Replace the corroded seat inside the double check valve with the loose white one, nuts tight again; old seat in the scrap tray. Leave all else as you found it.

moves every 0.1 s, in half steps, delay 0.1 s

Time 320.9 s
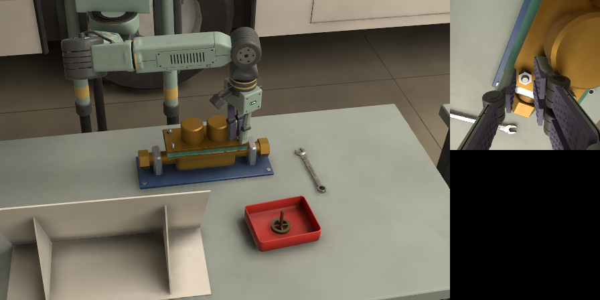C541 R517757562500600500444500583018e427707564

R499500501500456500500
R500500500500414500500
R499502499500392500500
R499500499500386500500
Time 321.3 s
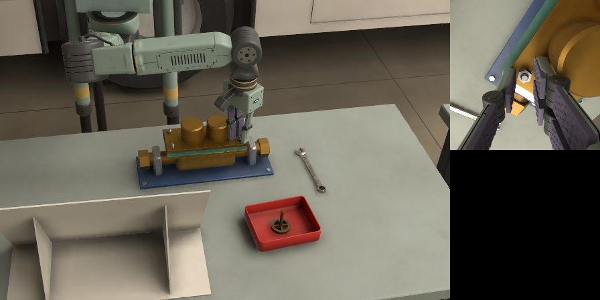C541 R517757562500600500416500554018e428711562

R500500500500386500500
R501500501500388500500e510540484
R500502500500388500500
R500500500500388500500e503510497
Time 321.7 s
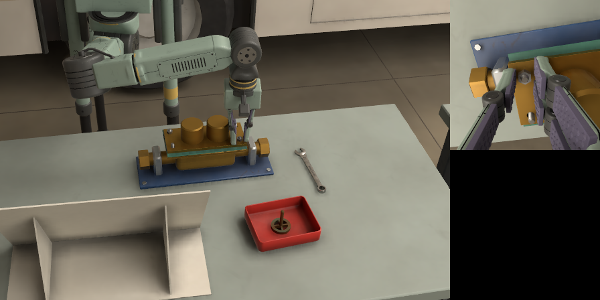C541 R517757562500600500403500476018e430719559

R499500499500388500500
R497500497500388500500e499504499
R500500500500386500500e499494501
R500500500500388500500
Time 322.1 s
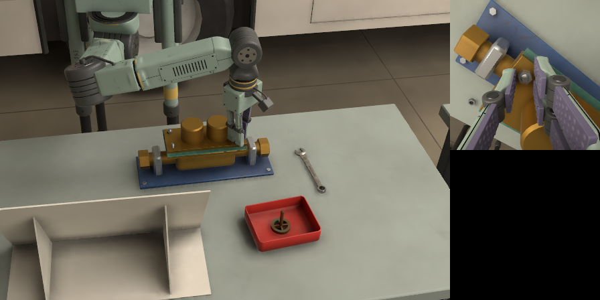C541 R517757562500600500449500414018e430719559

R500500500500386500500e497492503
R500500500500390500500
R500500500500388500500e500500500
R501500501500386500500e499496501
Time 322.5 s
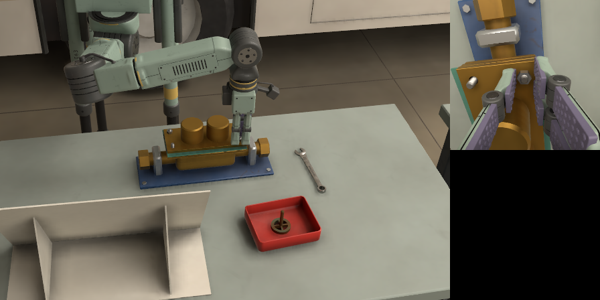C541 R517757562500600500526500403018e430719559

R500500500500386500500
R500498500500388500500e500500500
R500500500500388500500e497500500
R500500500500388500500e500500500
